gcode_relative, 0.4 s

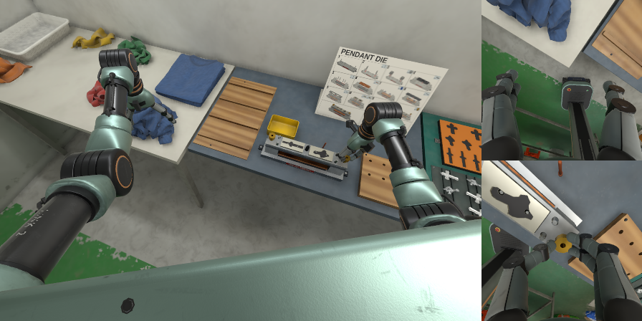R 475 -467 117, -1 0 -100, 25 -97 0, 16, tips 0 -17 144, 12 15 146, -12 16 146. L 658 237 219, 0 0 -100, 0 -100 0, 126, tips 0 75 145, 12 -74 147, -12 -74 147. Base. Camera 121 -11 807, 50 -7 -87, -14 -99 0

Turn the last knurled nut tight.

T1 G91 G1 X-0.4 Y0.3 Z0.0 A-0.1 B-0.2 C-7.9 S0.2
T1 M100 (middle) 0.0 -1.1 -1.3
